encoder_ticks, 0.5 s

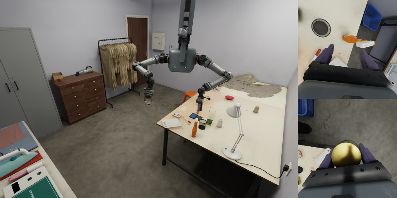R joints 65 61 -77 109 -75 -29 -36, 486 -336 350, 29 -7 -95, -21 -98 1, 70. L joints 45 58 -78 117 -44 -52 10, 440 240 264, 48 -1 -87, 81 -36 46, 82. Torso joints 634. Base. Camera 1926 -64 1125, -87 -16 -46, -18 98 1
2790,2747,1173,3291,1191,1721,1641,70,2554,2713,1158,3384,1545,1458,2160,82,634,0,0,2048

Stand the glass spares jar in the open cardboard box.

2800,2757,1182,3283,1177,1729,1653,60,2555,2713,1158,3383,1544,1459,2161,82,634,0,0,2048
